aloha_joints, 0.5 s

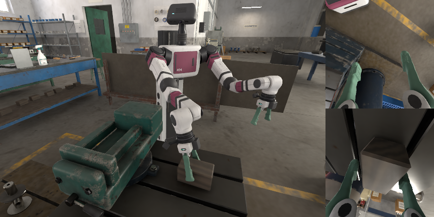R joints 60 17 26 26 -66 -44, 653 -289 712, 35 13 -93, -63 76 -13, 100. L joints 53 6 62 11 -112 13, 562 212 764, 0 0 -100, 0 100 0, 100. Torso joints 624. Camera 1022 -595 1179, -82 39 -41, 43 90 0
[0.917, 0.111, 1.087, 0.197, -1.960, 0.228, 1.00, 1.048, 0.303, 0.454, 0.448, -1.157, -0.771, 1.00, 0.624]

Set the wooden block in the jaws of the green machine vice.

[0.916, 0.110, 1.094, 0.196, -1.967, 0.229, 1.00, 1.052, 0.303, 0.450, 0.448, -1.156, -0.771, 1.00, 0.613]
